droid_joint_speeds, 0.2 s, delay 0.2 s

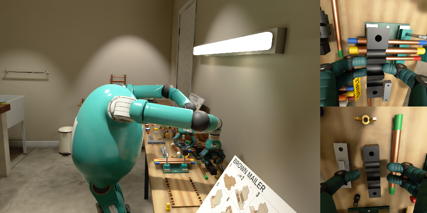R joints 85 45 -82 81 88 -76 -117, 521 -149 46, -1 0 -100, -99 16 1, 46, tips 0 -33 129, 12 31 131, -12 31 130. L joints 102 24 -85 90 -81 80 -103, 382 -61 117, -9 3 -100, -98 16 9, 24, tips 0 23 130, 12 -18 131, -12 -18 131. Torso joints 477. Base. Camera -98 -1307 607, 25 95 -19, 97 -25 3

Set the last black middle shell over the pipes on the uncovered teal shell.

[-0.13, -0.03, -0.04, -0.02, -0.14, 0.17, -0.06, 0.70, 0.000, 0.016, 0.000, 0.000, -0.013, 0.000, 0.000, -0.013, 0.000, -0.13, -0.09, -0.17, -0.06, -0.13, -0.19, -0.01, 0.93, 0.000, 0.000, 0.000, 0.000, 0.000, 0.000, 0.000, 0.000, 0.000, 0.000, 0.000, 0.000, 0.00]
